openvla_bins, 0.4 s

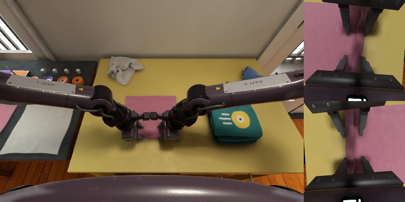R 38 142 649, -34 47 81, 0 -87 50, 43. L -51 143 651, 34 47 82, 0 87 -50, 43. Base. Head 0 56. Camera 1418, 0 -56 -83

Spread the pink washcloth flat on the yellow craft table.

131 118 113 131 130 127 100 124 118 112 133 127 131 100 128 128 128 128 128
